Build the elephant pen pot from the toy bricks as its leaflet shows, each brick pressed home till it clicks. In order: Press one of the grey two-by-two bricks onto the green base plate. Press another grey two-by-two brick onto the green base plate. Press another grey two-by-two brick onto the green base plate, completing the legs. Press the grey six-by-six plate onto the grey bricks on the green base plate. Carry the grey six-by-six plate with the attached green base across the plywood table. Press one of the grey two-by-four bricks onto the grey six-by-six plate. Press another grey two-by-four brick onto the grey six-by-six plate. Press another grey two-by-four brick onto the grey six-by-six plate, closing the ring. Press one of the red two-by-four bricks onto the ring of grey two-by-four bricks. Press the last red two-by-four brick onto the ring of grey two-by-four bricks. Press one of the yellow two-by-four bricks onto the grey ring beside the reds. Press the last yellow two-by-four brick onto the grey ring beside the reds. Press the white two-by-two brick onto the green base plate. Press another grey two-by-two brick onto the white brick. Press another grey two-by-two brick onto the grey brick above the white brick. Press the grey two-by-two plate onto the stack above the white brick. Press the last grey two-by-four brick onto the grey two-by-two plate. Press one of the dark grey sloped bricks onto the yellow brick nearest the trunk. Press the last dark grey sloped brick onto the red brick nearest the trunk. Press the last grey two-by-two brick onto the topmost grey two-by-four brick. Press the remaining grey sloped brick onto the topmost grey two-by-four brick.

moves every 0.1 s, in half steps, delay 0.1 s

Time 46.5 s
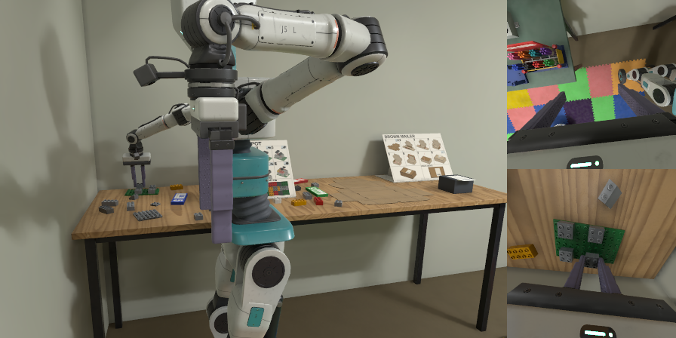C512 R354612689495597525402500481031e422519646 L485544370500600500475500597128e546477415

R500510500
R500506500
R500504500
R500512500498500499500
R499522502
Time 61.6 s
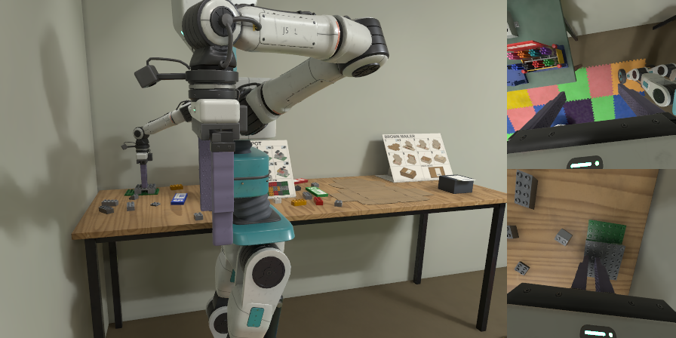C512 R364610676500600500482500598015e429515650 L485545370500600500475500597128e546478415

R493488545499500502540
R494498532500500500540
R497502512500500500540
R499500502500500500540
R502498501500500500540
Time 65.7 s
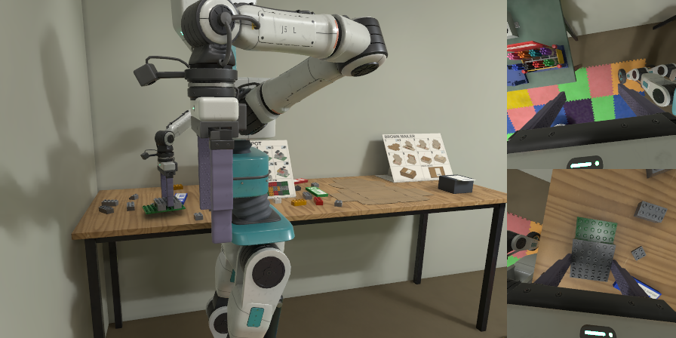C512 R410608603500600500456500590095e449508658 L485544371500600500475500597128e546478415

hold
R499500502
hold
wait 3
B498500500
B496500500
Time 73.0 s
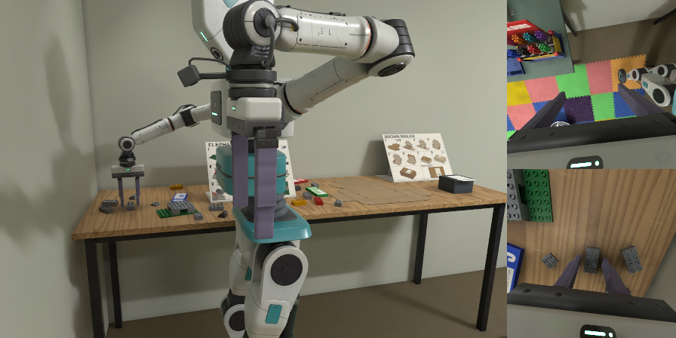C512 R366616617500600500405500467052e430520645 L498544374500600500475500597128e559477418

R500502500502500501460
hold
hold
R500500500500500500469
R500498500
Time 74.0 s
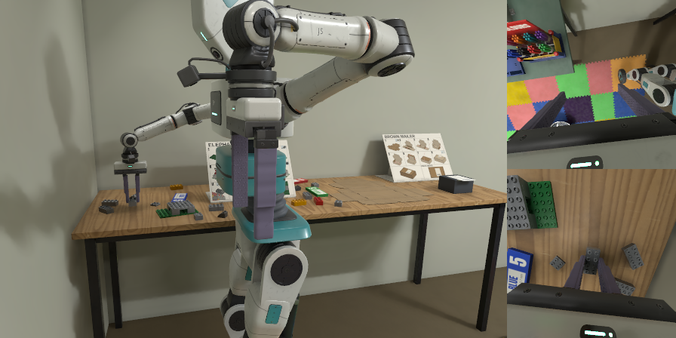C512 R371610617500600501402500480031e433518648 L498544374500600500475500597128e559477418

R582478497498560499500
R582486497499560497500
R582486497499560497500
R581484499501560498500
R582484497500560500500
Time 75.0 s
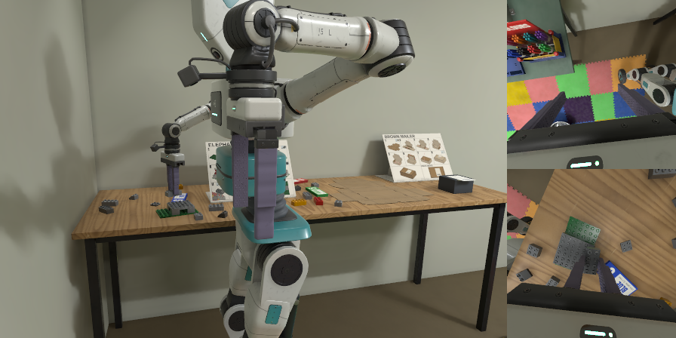C512 R416601616500600500440500580031e467506662 L498544374500600500475500597128e559478418

R540522500500530500500
R519522500501516498500
R506516499
R500508500
hold
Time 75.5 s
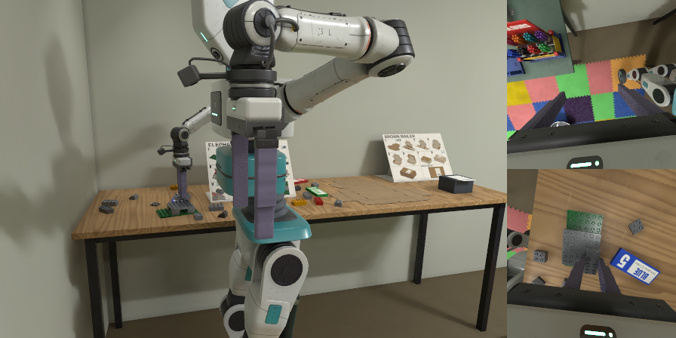C512 R423605616500600500457500590031e471504663 L498544374500600500475500597128e559478418

hold
R500506500
R498512499499498502500
R498512499
R500508500
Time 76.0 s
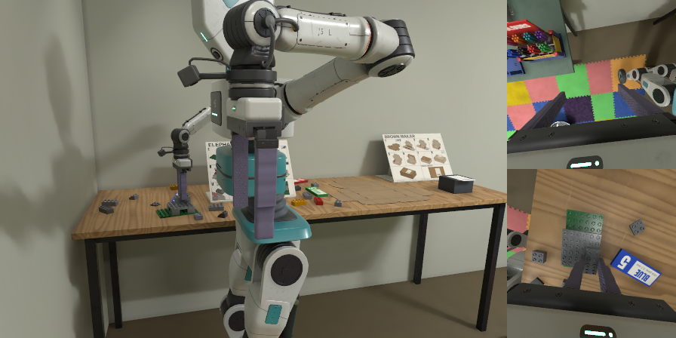C512 R423607616500600500456500590031e470504663 L498544374500600500475500597128e559478418

R500506500
R500504500
R500510500
R500518500
R500526500
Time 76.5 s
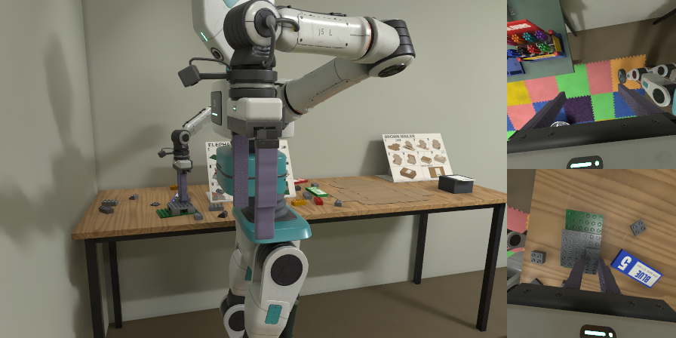C512 R423608616499600500456500590031e470504663 L498544374500600500475500597128e559478418

R500530500
R500524500
R502520501
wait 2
R500510500
R500504500500500500512
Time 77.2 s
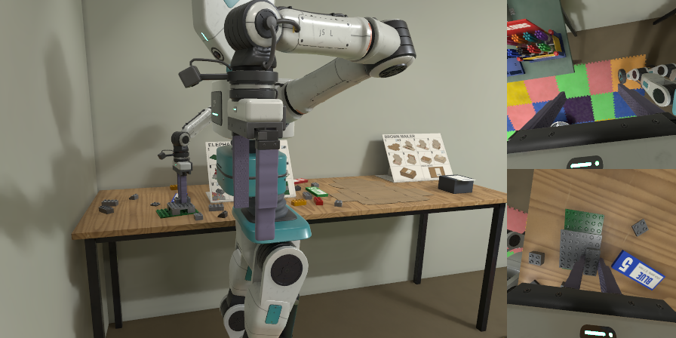C512 R423610615500600500456500590031e469505662 L498545374500600500475500597128e559478418

R500502500
hold
hold
R500498500
R500476500
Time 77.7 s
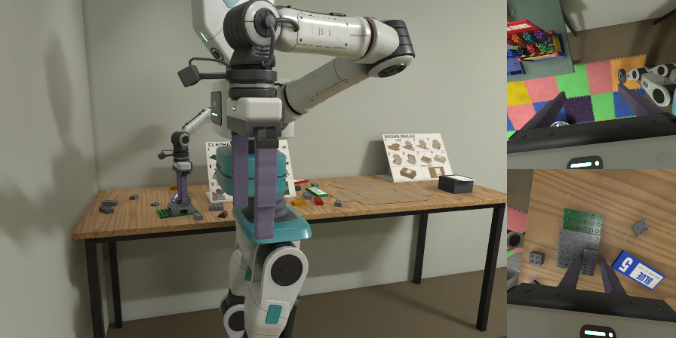C512 R423610615500600500456500590043e469505662 L498544374500600500475500597128e559478418

R493450503500502500508
R461448513499508502500
R423462525498512503500
R401484530498514503500
R394500530500516504500
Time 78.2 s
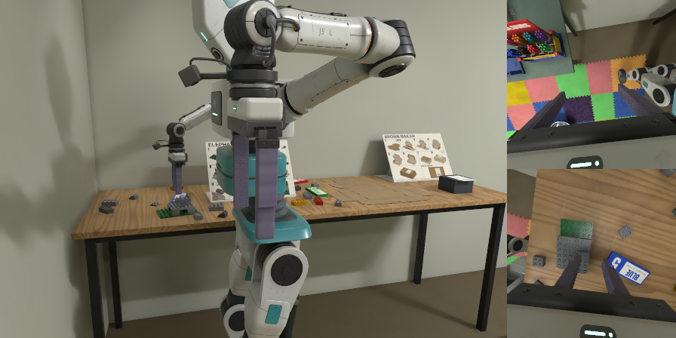C512 R415600618498600499461500592051e470504663 L498544374500600500475500597128e559478418

R392508529500518504500
R391510523498518506500
R390510520500518507500
R388510519500518507500
R388510517500516507500e427518470
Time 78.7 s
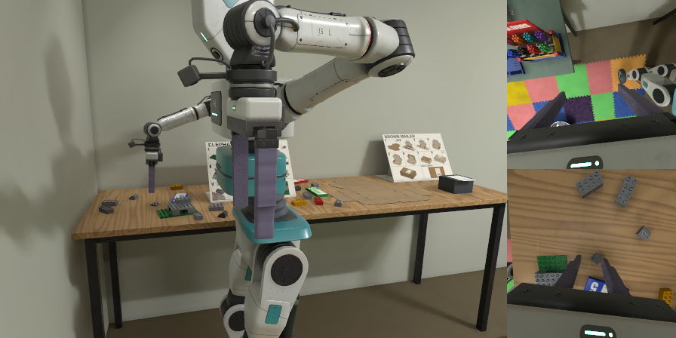C512 R385602625494600498476501597051e453511659 L498544374500600500475500597128e559478418

R390510513500516507500
R387508511500516507500
R389514508501518506500
R390520506503518507500
R396524503503514507500
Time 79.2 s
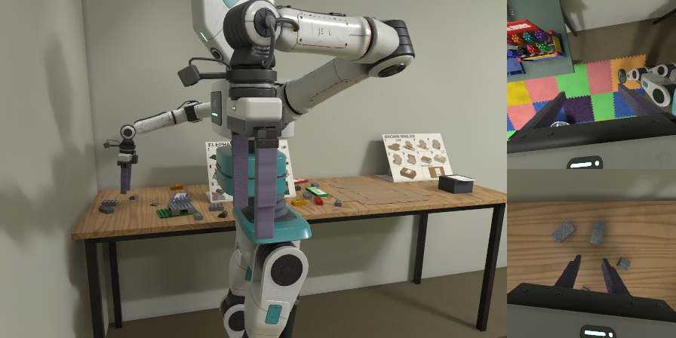C512 R357604628490599498490501600051e431517647 L498544374500600500475500597128e559478418

R432526502501510506500
R468526501
R489516502
hold
hold
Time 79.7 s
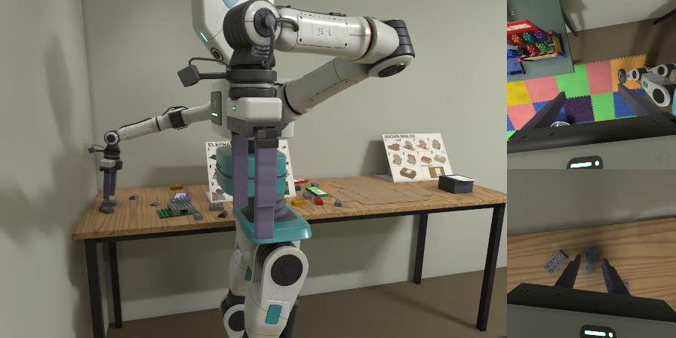C512 R339610629487599499500501600051e420522634 L498544374500600500475500597128e559478418

hold
R505518503
R508534503
R504532500
R501520498500500500460
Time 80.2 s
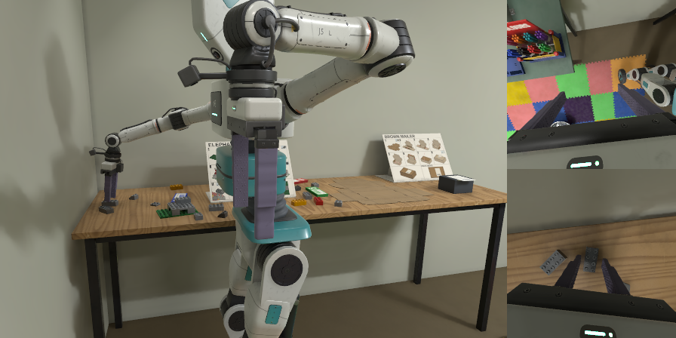C512 R339614629486599500500500600051e420524634 L498544374500600500475500597128e559478418

R500510500500500500460
R498502499500500500460
hold
R500500500500500500460
R500500500500500500490
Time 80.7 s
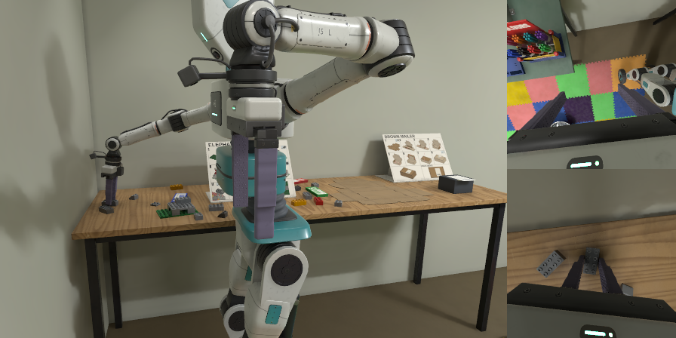C512 R339616629487599500500500600031e420525633 L498544374500600500475500597128e559478418

R500498500500500500490
R500486500500500500490
R503474499502496501500
R523466491500472500500
R544468483500448500500e537472547
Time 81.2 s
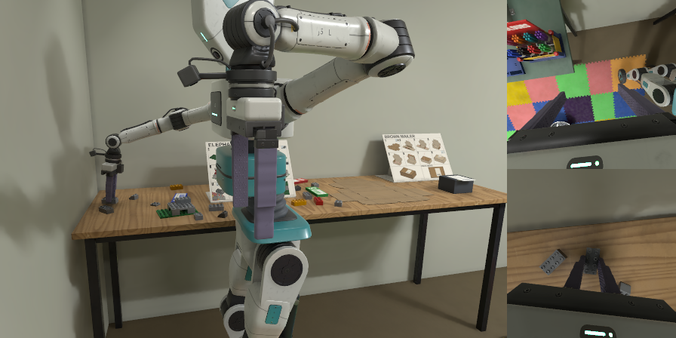C512 R340613628486599500496500600031e420524635 L498544374500600500475500597128e559478418

R552476478498436499500e539474543
R553486477498434499500
R553492477498434499500
R554494478498436499500
R554494478500436500500
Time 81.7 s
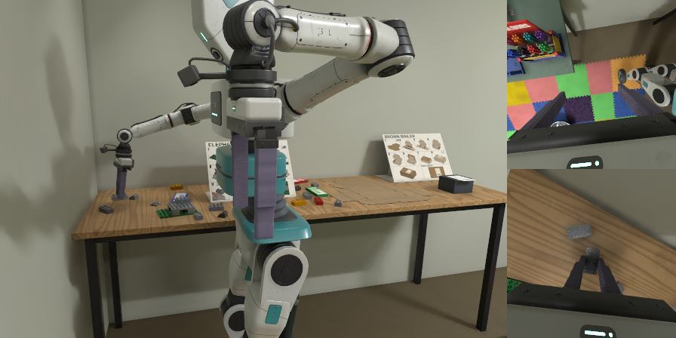C512 R354608623489599492440500580031e431518646 L498544374500600500475500597128e559478418

R553494479500434500500
R553494479499434497500
R553494479499436497500
R553494479500436500500
R553492479500434500500
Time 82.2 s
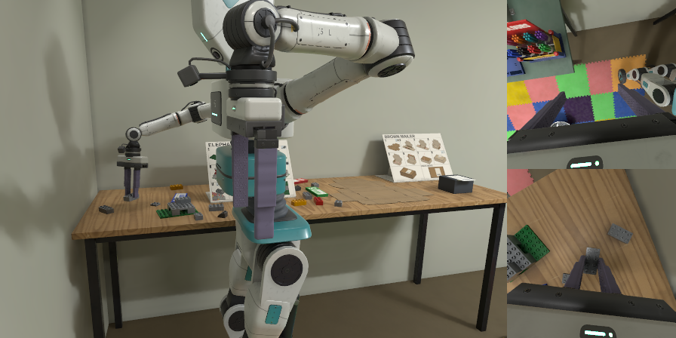C512 R369606617496599487405500530031e438516651 L498544374500600500475500597128e559478418

R553492479500434500500
R553494479498434499500
R555494480499434497500
R554494482501436498500
R554494482500436500500
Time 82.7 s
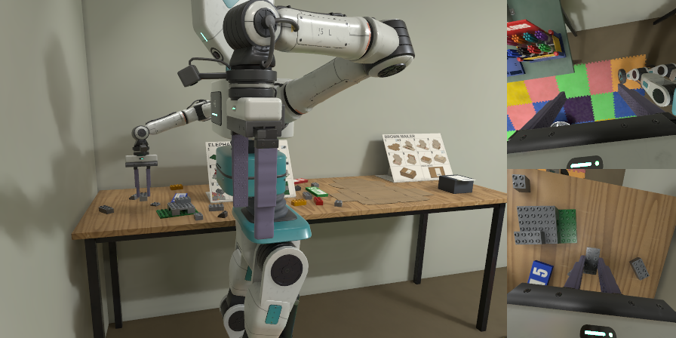C512 R384604611505599487405500468031e443515655 L498544374500600500475500597128e559478418

R555494480498434499500
R552494481498434499500
R551494483500436500500
R553494484500436500500
R553492484500436500500
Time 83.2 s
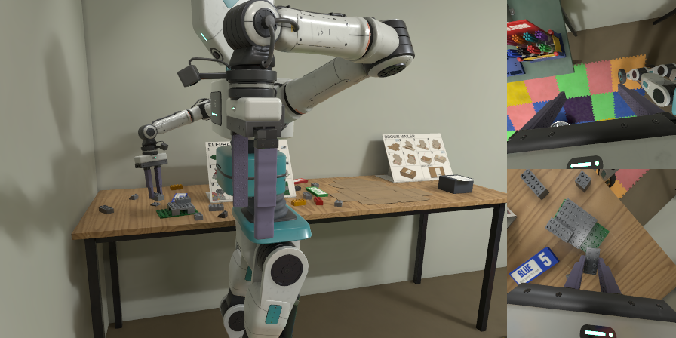C512 R399602606511599492442500418031e447513656 L498544374500600500475500597128e559478418

R552494481499436497500
R552494481499434497500
R551496483500434500500
R550496484500436500500
R553500484499436497500
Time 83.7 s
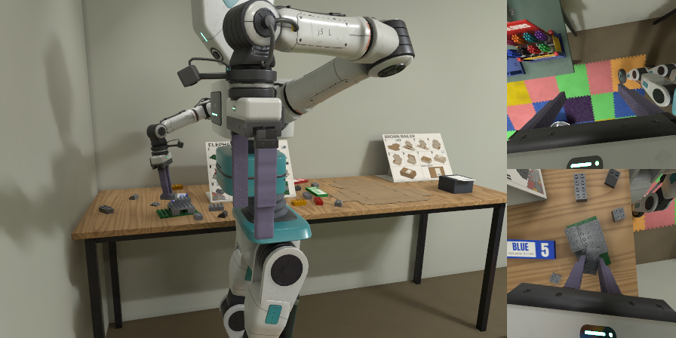C512 R413601601513599500501500400031e449513657 L498544374500600500475500597128e559478418

R548506483498438499500
R537514486500454500500
R524522492500470500500e489502498
R512520496
R501514498498496499500
